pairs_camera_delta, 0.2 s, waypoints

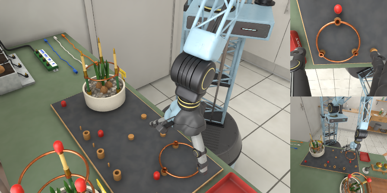R 116 156 759, 0 77 64, -54 -53 65, 152, tips 0 -93 176, 30 123 159, 0 90 178, -30 125 157. Camera 684, -1 -78 -62

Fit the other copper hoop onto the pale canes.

position x=+0 y=+15 z=+12 rotation rx=-0.3 ry=+0.2 rz=+0.1 thumb thumb_x=+0 thumb_y=+0 thumb_z=+1 index index_x=+0 index_y=+2 index_z=-2 middle middle_x=+0 middle_y=-1 middle_z=+0 ring ring_x=+0 ring_y=-1 ring_z=+0
